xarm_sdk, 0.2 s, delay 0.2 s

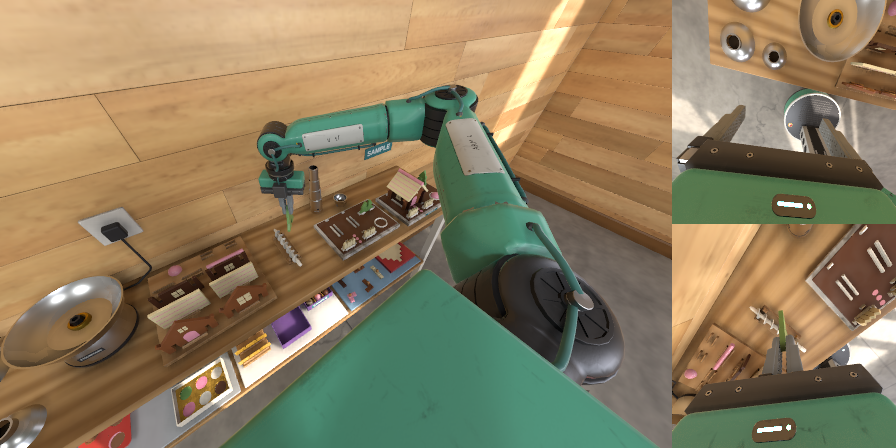R 592 -254 153, 1 1 -100, -66 -75 -1, 7. L 449 374 315, 0 0 -100, 0 -100 0, 110. Base. Camera 118 -50 598, 54 -44 -71, -63 -78 0
right.set_servo_cartesian([592.0, -253.6, 153.3, -179.2, 0.0, -41.3])
right.set_gripper_position(54)
left.set_servo_cartesian([449.5, 373.9, 314.7, 179.9, 0.2, 0.0])
left.set_gripper_position(850)
base.move(0.0, 0.0, 0.0)

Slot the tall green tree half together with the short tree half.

right.set_servo_cartesian([573.4, -354.4, 153.8, -179.5, 0.1, -28.3])
right.set_gripper_position(34)
left.set_servo_cartesian([449.3, 373.6, 314.7, 179.9, 0.2, 0.0])
base.move(0.0, 0.1, 0.0)
